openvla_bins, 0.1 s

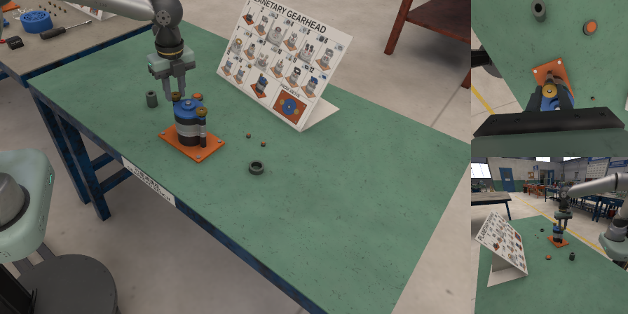R -164 -172 940, -3 71 71, 83 -38 41, 29. Base. Camera 1509, 3 -71 -71

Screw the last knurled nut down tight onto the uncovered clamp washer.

128 128 128 126 160 160 0 128 128 128
